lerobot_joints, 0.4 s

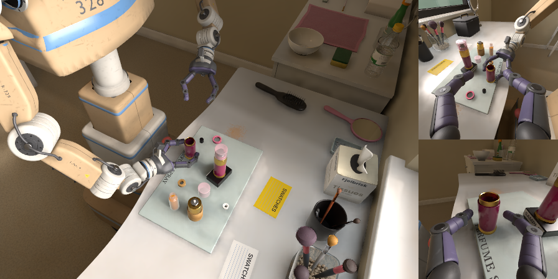R joints 16 19 -43 47 -40 34 85, 351 -62 50, 33 91 -25, 94 -35 0, 56, tips 0 -37 146, 0 36 146. L joints 17 43 -60 103 -16 5 120, 323 55 171, 31 -89 -34, -94 -33 0, 55, tips 0 37 146, 0 -35 147. Torso joints 605. Base. Camera 671 -538 839, -28 54 -79, 88 47 1
{"right_j1.pos": 16.5, "right_j2.pos": 18.6, "right_j3.pos": -43.1, "right_j4.pos": 47.5, "right_j5.pos": -39.9, "right_j6.pos": 33.7, "right_j7.pos": 85.1, "right_grip.pos": 44, "right_thumb_x.pos": 0.0, "right_thumb_y.pos": -36.7, "right_thumb_z.pos": 145.7, "right_index_x.pos": 0.0, "right_index_y.pos": 36.0, "right_index_z.pos": 146.1, "left_j1.pos": 16.8, "left_j2.pos": 43.4, "left_j3.pos": -60.5, "left_j4.pos": 103.5, "left_j5.pos": -16.4, "left_j6.pos": 5.3, "left_j7.pos": 120.2, "left_grip.pos": 44, "left_thumb_x.pos": 0.0, "left_thumb_y.pos": 36.6, "left_thumb_z.pos": 146.1, "left_index_x.pos": 0.0, "left_index_y.pos": -35.4, "left_index_z.pos": 146.6, "t1.pos": 605.2, "forward.pos": 0.0, "left.pos": 0.0, "turn_left.pos": 0.0}

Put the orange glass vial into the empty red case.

{"right_j1.pos": 8.2, "right_j2.pos": 26.3, "right_j3.pos": -35.1, "right_j4.pos": 62.9, "right_j5.pos": -41.6, "right_j6.pos": 27.2, "right_j7.pos": 88.5, "right_grip.pos": 34, "right_thumb_x.pos": 0.0, "right_thumb_y.pos": -24.7, "right_thumb_z.pos": 145.7, "right_index_x.pos": 0.0, "right_index_y.pos": 24.0, "right_index_z.pos": 146.1, "left_j1.pos": 16.7, "left_j2.pos": 43.4, "left_j3.pos": -60.5, "left_j4.pos": 103.5, "left_j5.pos": -16.3, "left_j6.pos": 5.3, "left_j7.pos": 120.2, "left_grip.pos": 44, "left_thumb_x.pos": 0.0, "left_thumb_y.pos": 36.9, "left_thumb_z.pos": 146.0, "left_index_x.pos": 0.0, "left_index_y.pos": -35.6, "left_index_z.pos": 146.4, "t1.pos": 605.2, "forward.pos": 0.3, "left.pos": 0.0, "turn_left.pos": 0.0}
